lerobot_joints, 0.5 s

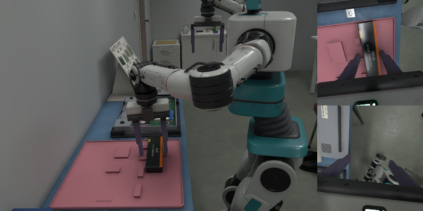R joints 140 86 -110 124 -69 112 -65, 297 -380 218, 0 0 -100, -96 -29 0, 128. L joints 72 80 -80 123 87 -87 -29, 334 347 26, -7 -2 -100, -95 -31 7, 67. Torso joints 355. Base. Camera 19 1152 503, 32 -88 -35, -94 -32 -4
{"right_j1.pos": 140.3, "right_j2.pos": 85.7, "right_j3.pos": -110.5, "right_j4.pos": 124.2, "right_j5.pos": -69.3, "right_j6.pos": 112.2, "right_j7.pos": -64.8, "right_grip.pos": 100, "left_j1.pos": 71.7, "left_j2.pos": 79.9, "left_j3.pos": -79.6, "left_j4.pos": 123.1, "left_j5.pos": 86.7, "left_j6.pos": -87.3, "left_j7.pos": -28.8, "left_grip.pos": 53, "t1.pos": 355.0, "forward.pos": 0.0, "left.pos": 0.0, "turn_left.pos": 0.0}

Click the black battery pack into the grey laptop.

{"right_j1.pos": 140.4, "right_j2.pos": 85.3, "right_j3.pos": -110.4, "right_j4.pos": 124.0, "right_j5.pos": -69.0, "right_j6.pos": 112.3, "right_j7.pos": -64.6, "right_grip.pos": 100, "left_j1.pos": 71.3, "left_j2.pos": 79.5, "left_j3.pos": -79.9, "left_j4.pos": 121.6, "left_j5.pos": 88.1, "left_j6.pos": -87.7, "left_j7.pos": -29.9, "left_grip.pos": 28, "t1.pos": 353.9, "forward.pos": 0.1, "left.pos": 0.0, "turn_left.pos": 0.0}
